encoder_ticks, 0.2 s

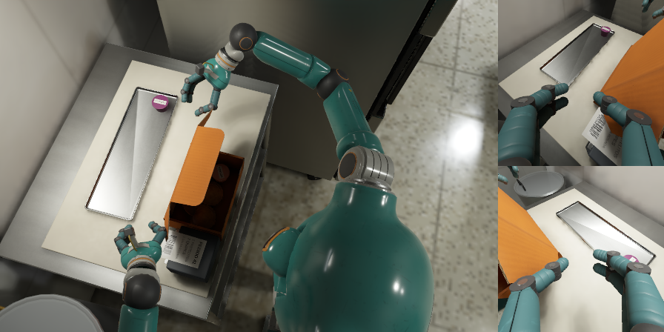R joints 36 66 6 97 99 -83 57, 508 -335 190, 42 61 -67, 83 -56 1, 36, tips 0 -27 145, 12 26 146, -12 26 146. L joints 90 67 -68 120 77 -45 118, 496 40 190, 45 -59 -67, -80 -61 0, 36, tips 0 27 146, 12 -26 146, -12 -27 146. Torso joints 477. Base. Camera 173 194 1186, 12 -37 -92, -95 -32 1
2452,2799,2117,3154,3171,1107,2693,36,0,-27,145,12,26,146,-12,26,146,3068,2813,1276,3409,2922,1532,3391,36,0,27,146,12,-26,146,-12,-27,146,477,0,0,2048

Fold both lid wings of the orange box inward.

2379,2816,2164,3265,3155,1144,2789,36,0,-27,146,12,26,146,-12,26,146,3080,2797,1283,3478,2833,1478,3546,37,0,27,145,12,-26,146,-12,-26,146,477,0,0,2048
